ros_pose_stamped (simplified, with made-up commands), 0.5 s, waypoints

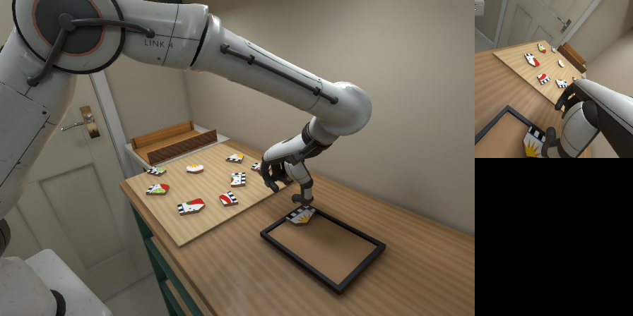R 616 -204 51, 8 1 -100, 22 98 3, 28, tips 23 32 155, 23 101 157, 9 61 100, -14 57 87, -31 57 78. Base. Camera 113 -495 455, 68 59 -44, 61 -78 -11
pose: {position: {x: 0.6165, y: -0.2036, z: 0.0510}, orientation: {x: 0.110, y: 0.993, z: 0.009, w: 0.037}}
gripper: {position: 0.0278}
thumb: {thumb_x: 0.0233, thumb_y: 0.0318, thumb_z: 0.1546}
index: {index_x: 0.0234, index_y: 0.1010, index_z: 0.1568}
middle: {middle_x: 0.0092, middle_y: 0.0608, middle_z: 0.1002}
ring: {ring_x: -0.0139, ring_y: 0.0573, ring_z: 0.0869}
little: {little_x: -0.0310, little_y: 0.0571, little_z: 0.0783}
base: {forward: 0.0000, left: 0.0000, turn_left: 0.000}

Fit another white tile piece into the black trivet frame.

pose: {position: {x: 0.6365, y: -0.0006, z: 0.0558}, orientation: {x: 0.393, y: 0.919, z: 0.007, w: 0.026}}
gripper: {position: 0.0281}
thumb: {thumb_x: 0.0232, thumb_y: 0.0311, thumb_z: 0.1550}
index: {index_x: 0.0233, index_y: 0.1012, index_z: 0.1567}
middle: {middle_x: 0.0092, middle_y: 0.0615, middle_z: 0.1056}
ring: {ring_x: -0.0139, ring_y: 0.0568, ring_z: 0.0935}
little: {little_x: -0.0296, little_y: 0.0560, little_z: 0.0842}
base: {forward: -0.0001, left: -0.0001, turn_left: 0.000}
